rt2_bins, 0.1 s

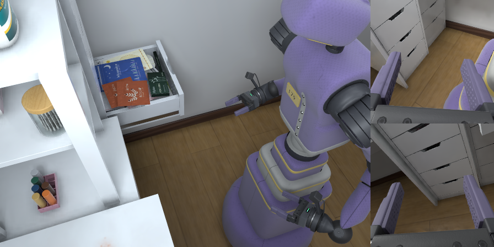R 140 -252 664, 98 10 -15, 5 -95 -32, 68. L 153 144 664, 54 -81 -22, -84 -50 -24, 68. Camera 557 444 1610, -19 -58 -80, -95 32 -1

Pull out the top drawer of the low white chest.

0 127 128 120 128 128 128 0 128 128 121 128 128 128 0
